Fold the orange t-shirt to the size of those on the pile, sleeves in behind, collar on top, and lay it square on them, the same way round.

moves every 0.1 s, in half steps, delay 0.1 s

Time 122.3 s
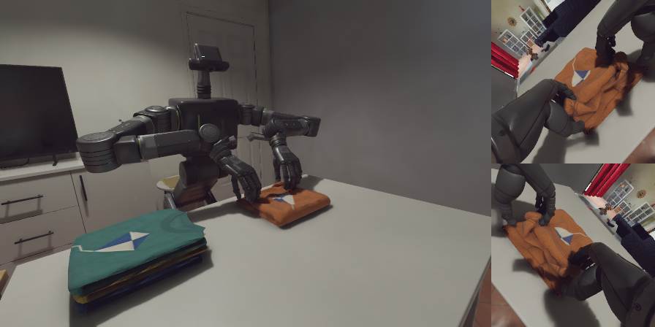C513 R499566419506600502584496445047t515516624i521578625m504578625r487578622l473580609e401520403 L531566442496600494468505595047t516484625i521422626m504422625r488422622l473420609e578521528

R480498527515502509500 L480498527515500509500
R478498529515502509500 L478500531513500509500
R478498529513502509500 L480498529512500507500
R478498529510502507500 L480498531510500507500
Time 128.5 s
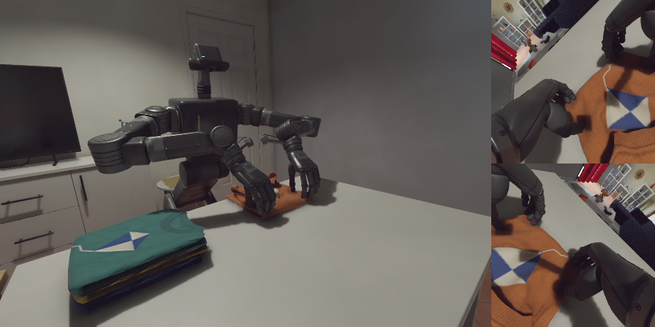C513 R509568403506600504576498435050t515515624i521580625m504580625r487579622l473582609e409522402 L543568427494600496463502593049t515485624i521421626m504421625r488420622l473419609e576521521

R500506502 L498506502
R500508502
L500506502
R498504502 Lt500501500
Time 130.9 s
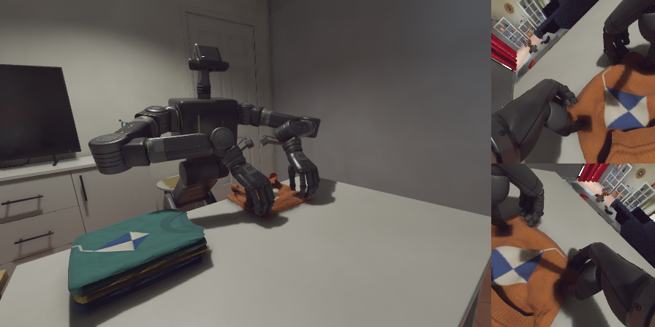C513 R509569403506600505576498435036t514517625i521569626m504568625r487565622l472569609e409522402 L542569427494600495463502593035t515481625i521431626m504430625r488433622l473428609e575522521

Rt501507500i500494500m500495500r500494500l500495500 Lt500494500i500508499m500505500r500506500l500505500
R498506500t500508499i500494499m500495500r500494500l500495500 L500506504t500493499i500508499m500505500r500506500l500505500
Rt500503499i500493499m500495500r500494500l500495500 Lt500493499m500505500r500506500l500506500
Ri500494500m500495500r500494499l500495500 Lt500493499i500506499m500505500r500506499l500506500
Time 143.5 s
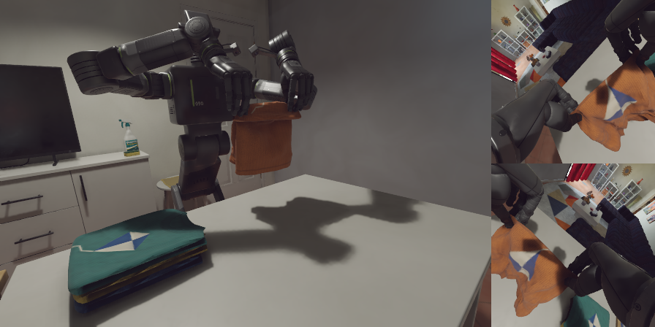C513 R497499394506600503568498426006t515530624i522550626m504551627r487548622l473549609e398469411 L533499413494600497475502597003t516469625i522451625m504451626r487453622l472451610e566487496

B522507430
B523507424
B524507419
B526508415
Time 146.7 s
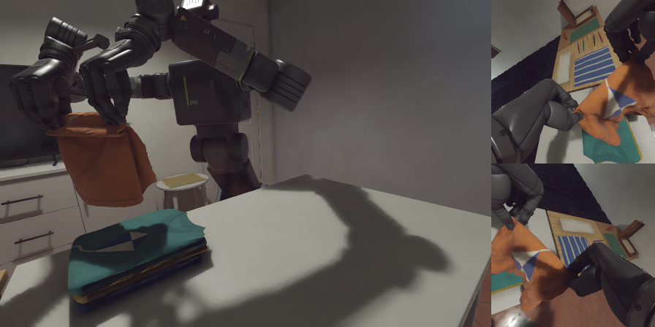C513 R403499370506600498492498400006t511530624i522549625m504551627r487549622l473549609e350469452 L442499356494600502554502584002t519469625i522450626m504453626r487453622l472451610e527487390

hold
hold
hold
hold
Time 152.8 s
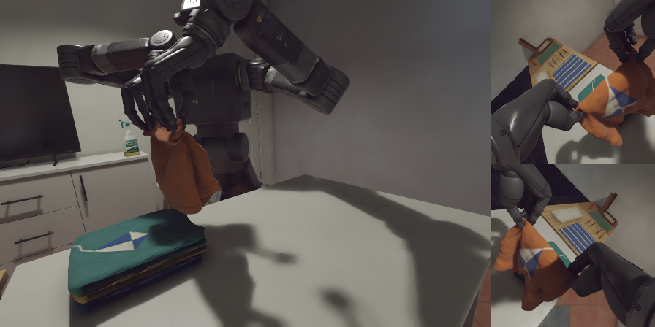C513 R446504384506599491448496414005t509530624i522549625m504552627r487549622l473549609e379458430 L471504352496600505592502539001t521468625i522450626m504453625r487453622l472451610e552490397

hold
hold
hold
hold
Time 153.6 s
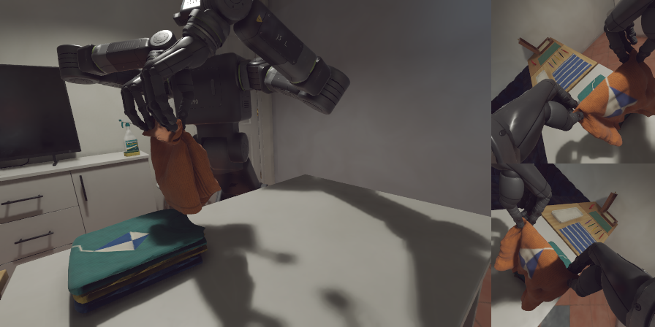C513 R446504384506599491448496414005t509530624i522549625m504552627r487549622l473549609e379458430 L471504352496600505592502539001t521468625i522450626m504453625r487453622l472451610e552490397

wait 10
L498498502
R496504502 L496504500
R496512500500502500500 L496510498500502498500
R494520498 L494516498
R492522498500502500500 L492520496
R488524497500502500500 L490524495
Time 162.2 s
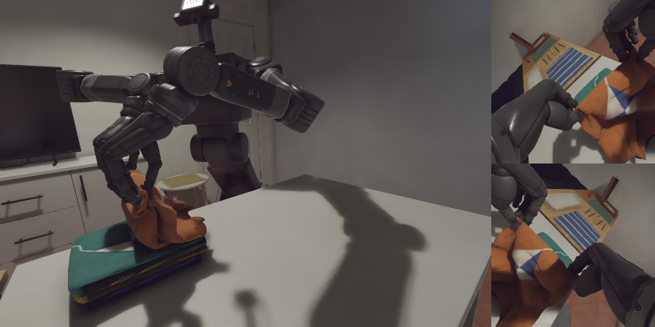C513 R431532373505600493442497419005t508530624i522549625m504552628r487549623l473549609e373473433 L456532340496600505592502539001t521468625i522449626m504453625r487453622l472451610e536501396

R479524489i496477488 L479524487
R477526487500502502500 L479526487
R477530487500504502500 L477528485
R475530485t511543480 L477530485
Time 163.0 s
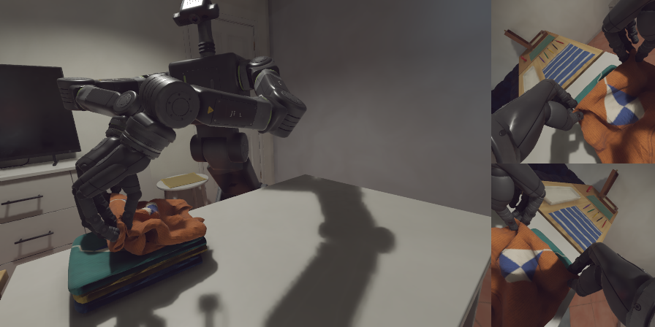C513 R422544366504600494439498421005t508530624i521548625m504552628r487550623l473549609e373479434 L447545334496600505592502539001t521468625i522449626m504453625r487453622l472451610e523503396

R481528489500504500500 L483528489
R485526491 L485526491
R488524493500502500500 L488522493
R490520495 L490518495
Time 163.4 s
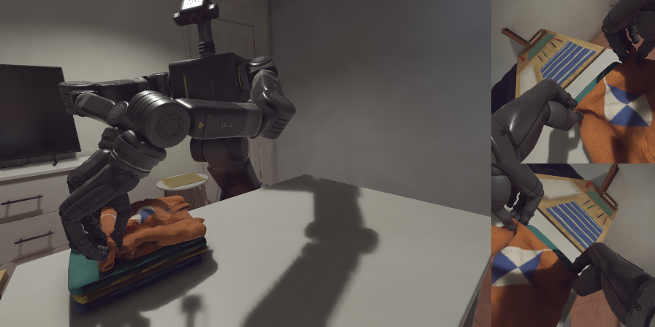C513 R419550364504600494437498422005t508530624i521548625m504552628r487550623l473549609e373481434 L444550331496600505592502539001t521468625i522449626m504453625r487453622l472451610e518503396

R492514496 L492514494
R494508498
L496502500
hold
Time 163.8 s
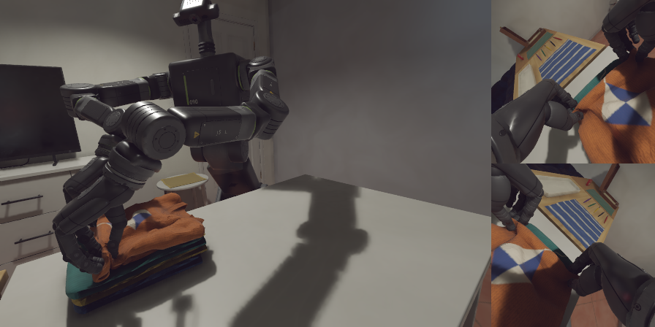C513 R418553362504600495437498422005t508530624i521548625m504552628r487550623l473549609e373483434 L442553330496600505592502539001t521468625i522449626m504453625r487453622l472451610e515503396

R500500504
hold
hold
hold
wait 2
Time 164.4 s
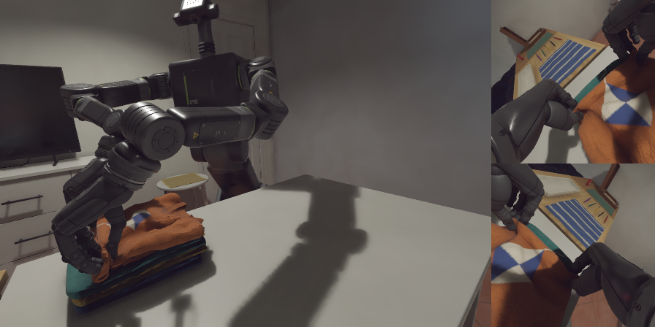C513 R418553362504600495437498422005t508530624i521548625m504552628r487550623l473549609e373483434 L442553330496600505592502539001t521468625i522449626m504453625r487453622l472451610e514503396

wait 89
R498498502 L500498500
R496498500 L498498500
R494498498 L496498498
R494500498 L494498498
R492500498 L494500496
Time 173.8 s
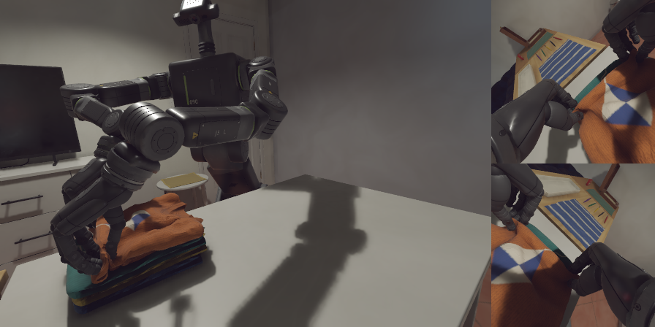C513 R417554362504600495437498422005t508530624i521548625m504552628r487550623l473549609e373483434 L441554329496600505592502539001t521468625i522449626m504453625r487453622l472451610e513503396

R492500498 L494500498
R492500498 L496500498
hold
R496498500 L498498500
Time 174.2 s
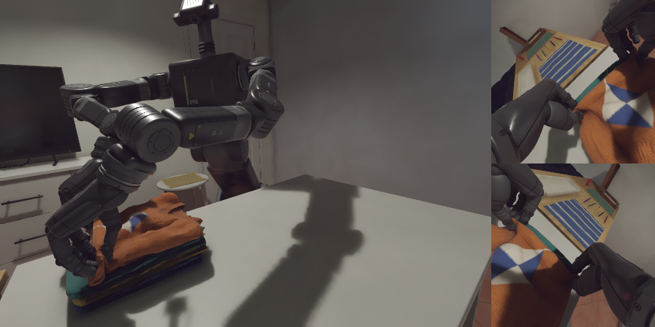C513 R416554361504600495437498422005t508530624i521548625m504552628r487550623l473549609e373483435 L440554329496600505592502539001t521468625i522449626m504453625r487453622l472451610e511502396

hold
hold
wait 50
Lt500459479
R498498500t510533487i498488494m501492494r500504500l498506501 L498498500t498469486i498515492m501503496r499494501l499494501
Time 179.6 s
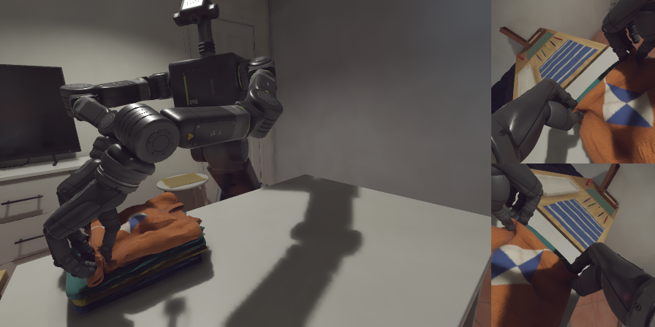C513 R416554361504600495437498422005t508530624i521548625m504552628r487550623l473549609e373483435 L440554329496600505592502539001t521468625i522449626m504453625r487453622l472451610e511502396

R496498498t508509497i500509501m500510498r499517501l497517502 L496496498t496493496i499494499m500485500r499483501l498482502
R496498498t507488501i500525501m500523499r500525500l500528500 L494496498t494514500i500477500m500475501r500474500l499474501
R496498498t507483501i499527499m500518498r501518499l501522499 L494496500t495520501i501479500m500472501r501476499l501476499
R496496498t504480501i499523497m500516498r502508498l502511499 L494496500t496522501i501479498m500481499r501486499l502487498
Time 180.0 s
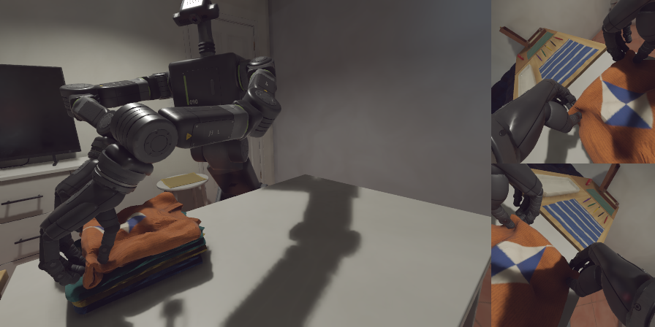C513 R415554360504600495437498422032t514523624i521570626m504571626r486572623l471574610e373483435 L439554328496600505592502539031t516476624i521430626m504429626r487429622l471427611e510501395

R496496498t501490500i499509499m500507499r501506499l501506499 L494496500t498514500i500491499m500492499r501493499l502494498
R496496498t500498500i500501500 L494496500t500503500i500497500l501497499
R496498496 L494496500t500498500m500501500
R496496496 L496496500t501496500
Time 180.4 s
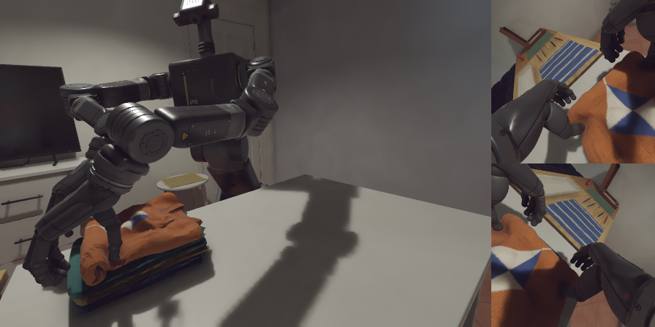C513 R414554360504600495437498422048t516515624i521578625m504578625r487577622l472580609e373483435 L438554327496600505592502539050t515487624i521421626m504421625r488422621l473420609e508500395

R496496496r500501500 L496498500i500501500
R496496498m500499500 L496498500
R496498498 L494496500
R496498498 L496496500
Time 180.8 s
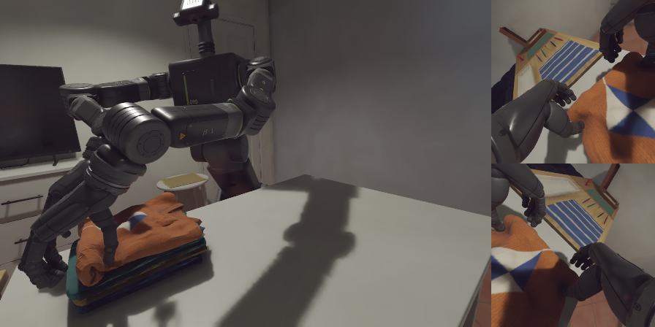C513 R413554359504600495437498422048t515515624i521578625m504578625r487578622l472580609e373483435 L437554327496600505592502539048t515485624i521422626m504422625r488422621l473420609e506500395

R496498498 L496496500
L496496500
R498496500
hold
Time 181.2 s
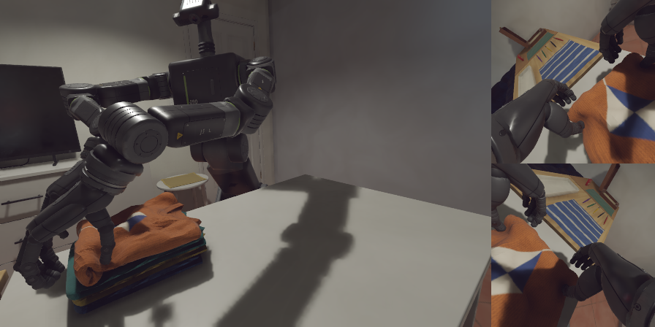C513 R413554358504600495437498422048t515515624i521578625m504577625r487578622l472580609e373483435 L436553326496600505592502539048t515485624i521422626m504422625r488422621l473420609e505499395

hold
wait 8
R500490502 L502488504
R500480504 L502480504
R500470504 L502470504
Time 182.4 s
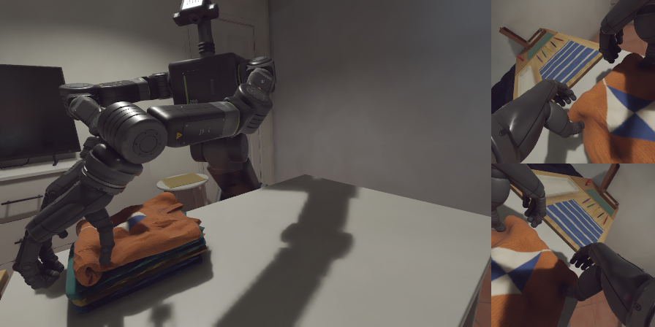C513 R412553358504600495437498422048t515515624i521578625m504577625r487578622l472580609e372482435 L436552327496600504592502539047t515485624i521422626m504422625r488422621l473420609e506499395

R502466504 L502466504
R502462504 L504462504
R504458506 L506458504e519488489
R507454510 L508454506e521486489
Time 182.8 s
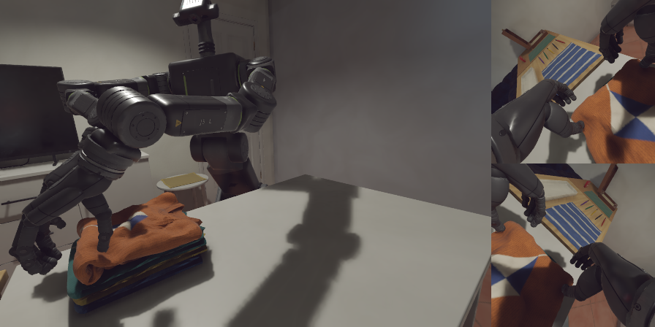C513 R413546359504600495437498422047t515515624i521578625m504577625r487578622l472580609e371478435 L437546327496600504592502539047t515485624i521422626m504422625r488422621l473420609e509497394

R507452512 L512450505
R509446514 L514446505
R509448518 L518448505
R511446519 L518446507
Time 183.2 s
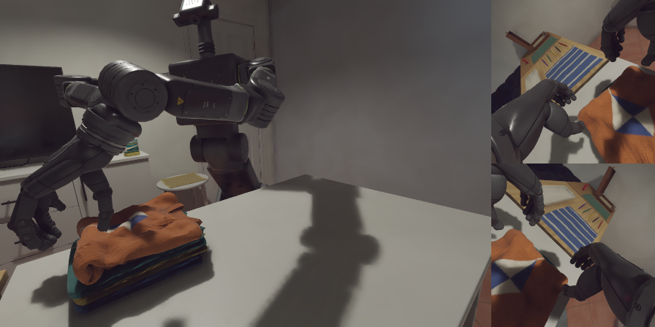C513 R414537361504600494437498422047t515515624i521578625m504577625r487578622l472580609e369473435 L439537327496600504592502539047t515484624i521422626m504422625r488422621l473420609e514495392

R513446521 L522444507
R516446525 L525446509
R516448527 L529448508
R518450527 L529450510
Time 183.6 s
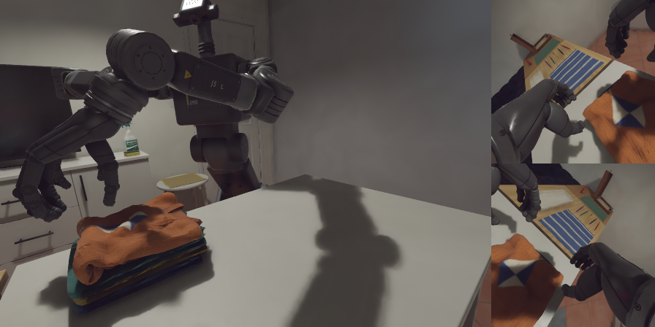C513 R416528364504600494437498422047t515515624i521578625m504577625r487578622l472580609e368469436 L443528328496600504592502539047t515484624i521422626m504422625r488422621l473420609e518493391

R518454527 L531452510
R518456529 L531454508
R516458529 L529458508
R516464527 L529462508
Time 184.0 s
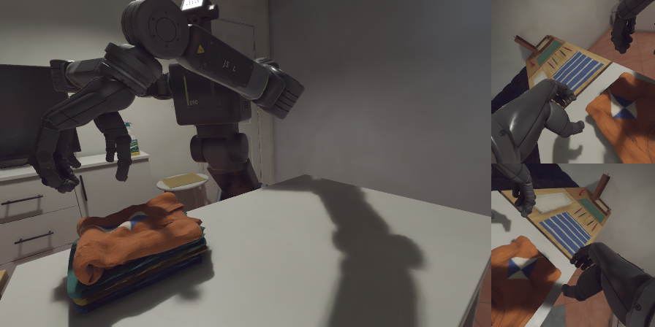C513 R420519369504600494437498422047t515515624i521578625m504577625r487578622l472580609e368464436 L449519330496600504592502539047t515484624i521422626m504422625r488422621l473420609e524491391

R516468525 L525468509
R513472523 L524472507
R511476519 L518478507
R507486514 L512484505
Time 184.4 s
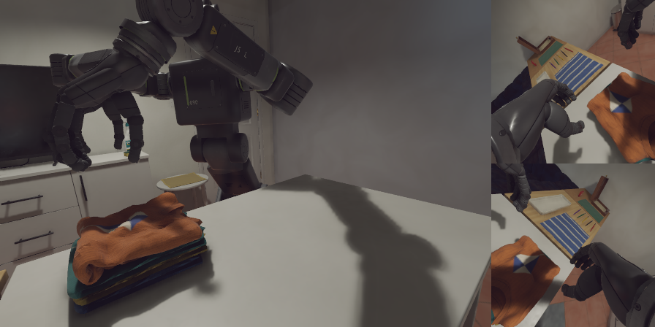C513 R423512374504600494437498422047t515515624i521578625m504577625r487578622l472580609e368460436 L454512331496600504592502539047t515484624i521422626m504422625r488422621l473420609e529489390

hold
hold
hold
R498498502
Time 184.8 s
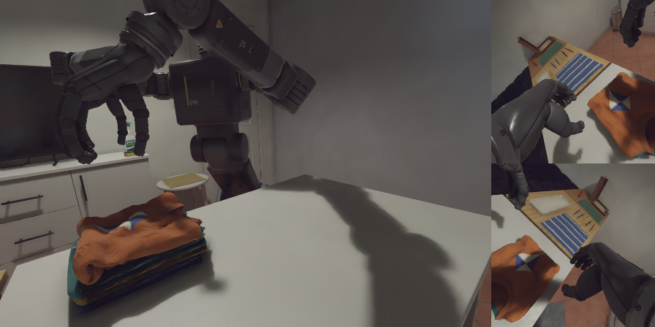C513 R424511375504600495437498422047t515515624i521578625m504577625r487578622l472580609e368460436 L456511331496600505592502539047t515484624i521422626m504422625r488422621l473420609e529488390

hold
hold
R498498502 L498498502
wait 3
R493498510498498500500e488510507 L509496510
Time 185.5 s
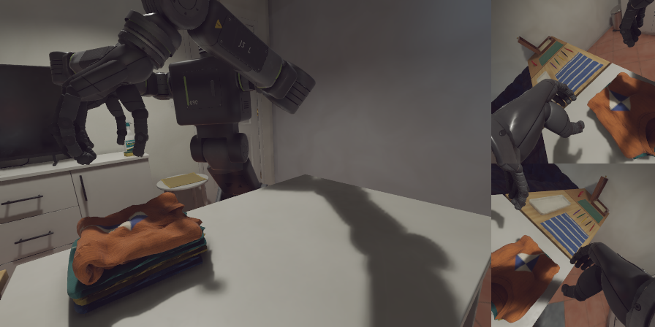C513 R423512375504600495437498422047t515515624i521578625m504577625r487578622l472580609e368460436 L455511331496600505592502539047t515484624i521422626m504422625r488422621l473420609e529488390

R487498519496494500500 L519498517498498502500e532506506
R480498527496492500500 L531498522496498504500
R478498529494490500500 L536500526494498506500
R476502533494488500500 L540500526494500506500
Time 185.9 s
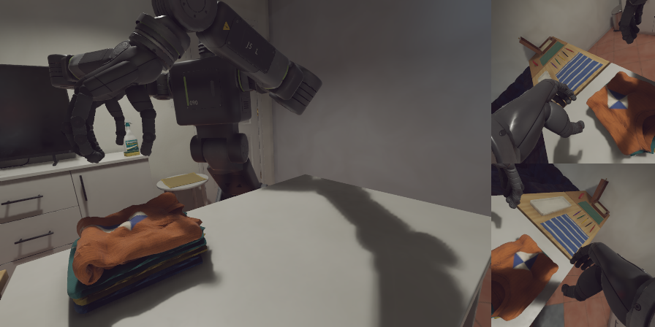C513 R421512378504600493440497420047t515515624i521578625m504577625r487578622l472580609e363461440 L459511334494600503592504539047t515484624i521422626m504422625r488422621l473420609e537491392

R474504534494488500500 L542504528496498506500
R474506536494486498500 L544504529496498506500
R472508538492484498500 L546506531494498508500
R470512540492484498500 L548510533492498508500
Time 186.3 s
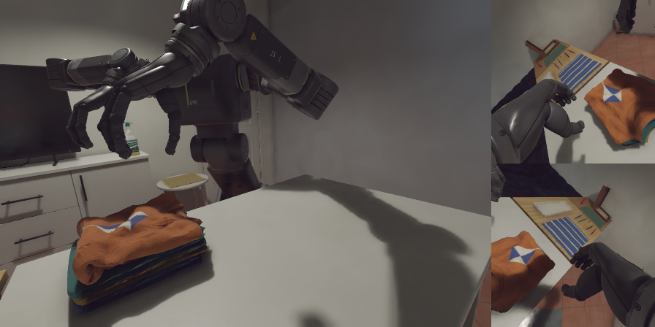C513 R416513384505599489447493415047t515515624i521578625m504577625r487578622l472580609e354463448 L467512339490599499591510540047t515484624i521422626m504422625r488422621l473420609e549495398

R468514540490484501500 L550512533492498508500
R470518538490482501500 L552516535492500508500
R470522538490480499500 L552518535492500508500
R470528536490480499500 L550524535493498510500
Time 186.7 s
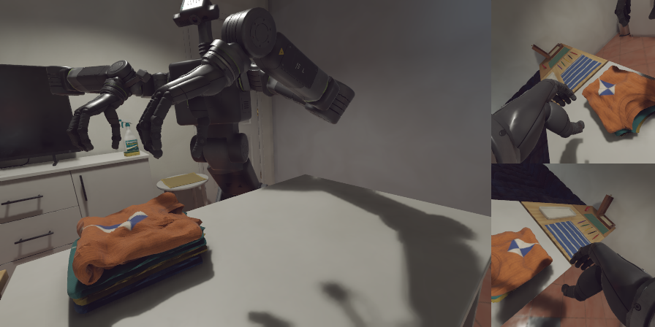C513 R410516391507598483458487410047t515515624i521578625m504577625r487578622l472580609e345466459 L477515345484598493590518540047t515484624i521422626m504422625r488422621l473420609e562498406

R472530536490480499500 L548528535493498510500
R476534533490480501500 L548532533493498510500
R478538529490478499500 L548534531493498510500
R478544527488478499500 L544538529493498510500
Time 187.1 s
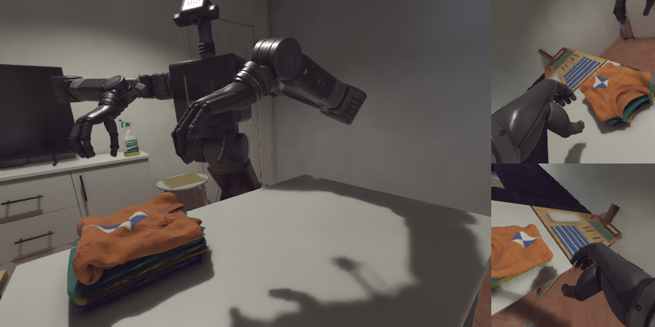C513 R406521397510597478469482407047t515515624i521578625m504577625r487578622l472580609e339470469 L485520350478597489588525540047t515484624i521422626m504422625r488422621l473420609e572499415

R479546525488480499500 L540540530492498508500
R483544521490482501500 L534538526492498508500
R491538513492484498500e493536545 L527532520494498506500
R495534510494486498500e497562550 L523530515494498506500
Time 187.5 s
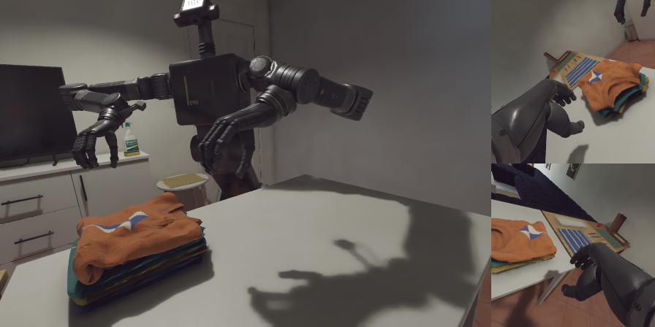C513 R402531401514595472483474405047t515515624i521578625m504577625r487578622l472580609e334477483 L494528356471594482585534540047t515484624i521422626m504422625r488422621l473420609e584498428

R496532508494488498500e505590558 L519528513496498504500
R492528506494490500500e514600561 L515526511496500504500
R490528507496492500500e517590559 L513524511496500504500
R492528506496492500500e521576553 L511524509496500504500
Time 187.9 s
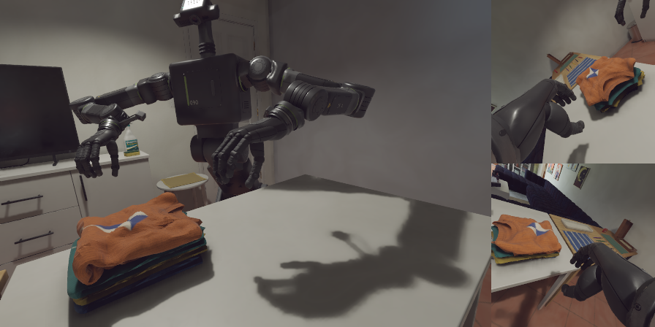C513 R401537403517594470491471405047t515515624i521578625m504577625r487578622l472580609e336494495 L497534358468593479584538539047t515484624i521422626m504422625r488422621l473420609e587497432

R494534504494490498500e525570553 L513530511496500506500
R494546504492486498500e529570554 L517540513494498508500
R494558504492484498500e529562552 L519550517494498508500e512510529
R496558504490484501500e527546543 L519550515492498506500
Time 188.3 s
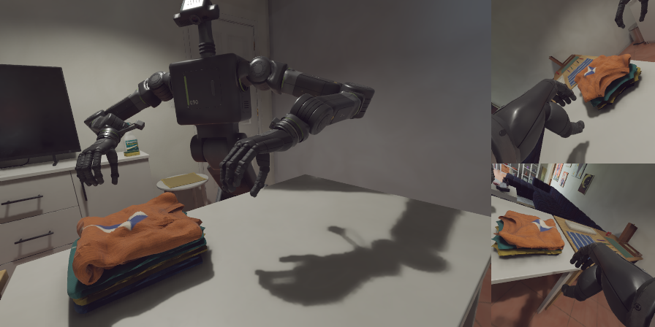C513 R400543403519593468497468405047t515515624i521578625m504577625r487578622l472580609e340504502 L499540360465591477582542539047t515484624i521422626m504422625r488422621l473420609e588497436

R496556502490486501500e522534531 L517550511494498506500
R498556500492486500500e519530523 L513550509494498506500
R500552498494488498500e519528515 L511546509494498506500
R502546496494488498500e519526511 L508540508494498506500
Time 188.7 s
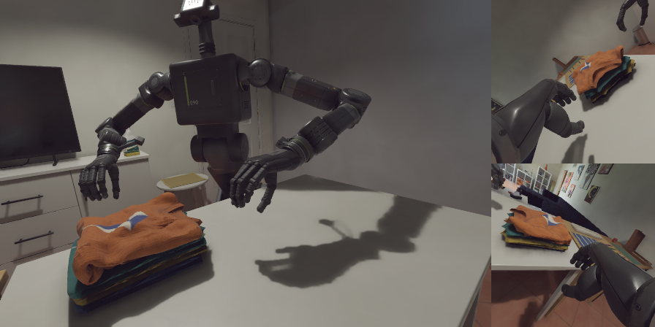C513 R399556404523591465508462408047t515515624i521578625m504577625r487578622l472580609e345513510 L503550363460587472579548538047t515484624i521422626m504422625r488422621l473420609e588505444

R502542496494490498500e516524507 L506538508496500504500
R502538498496492500500e516522505 L504534506496500504500
R500528498498494500500e512514501 L504524504
hold
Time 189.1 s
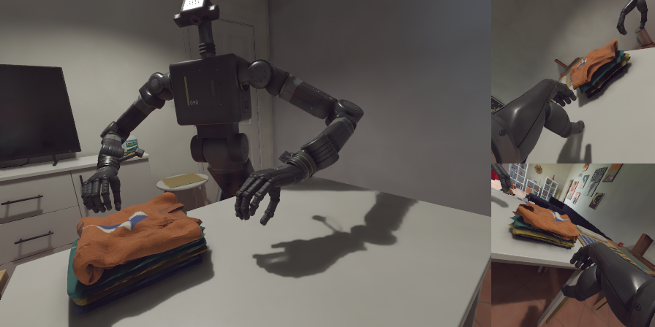C513 R400564403526589463514459410047t515515624i521578625m504577625r487578622l472580609e348517511 L504558364457585469577552537047t515484624i521422626m504422625r488422621l473420609e585513449

hold
hold
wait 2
R500500496 L498500496
hold
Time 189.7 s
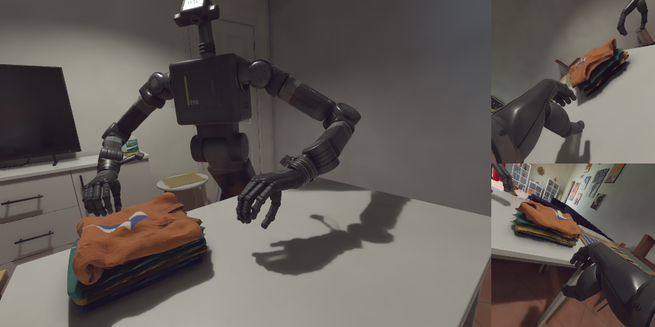C513 R400565403526589463514459410047t515515624i521578625m504577625r487578622l472580609e348517511 L504559364457585469577552537047t515484624i521422626m504422625r488422621l473420609e585513449

hold
hold
hold
Rt515506501i501511500m500505501r500501500
Rt541528493i502528497m500521502r499512501l499503499
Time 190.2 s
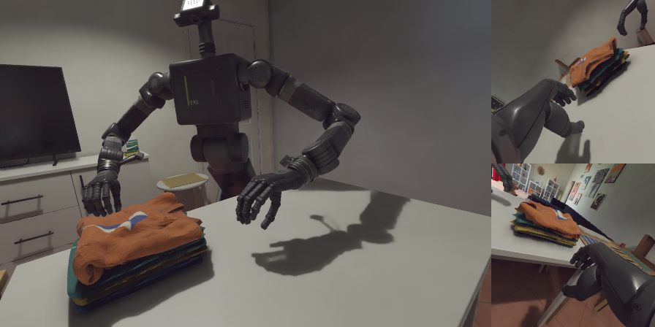C513 R400565403526589463514459410048t519516625i521580625m504578626r487578622l472580609e349517510 L504559364457585469577552537047t515484624i521422626m504422625r488422621l473420609e584513449

Rt552550477i504550484m500544498r498534497l495515496
Rt536565460i504548477m500559485r496551487l492525491
Rt498566455i503531481m501547480r496550476l490534481
Rt485543468i502513490l493524483
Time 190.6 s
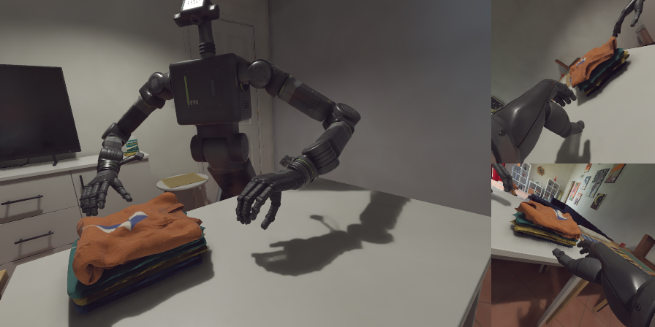C513 R400565403526589463514459410038t573585586i525635605m504639615r484630611l464606600e349517510 L504559364457585469577552537047t515484624i521422626m504422625r488422621l473420609e584513449

Rt487518488i501508492m500510491l496515487
Rt493503500i501505494m500508492r500505496l498507493
R500498498t497501501r500502498l499504496
R504492498498498500500r500501499
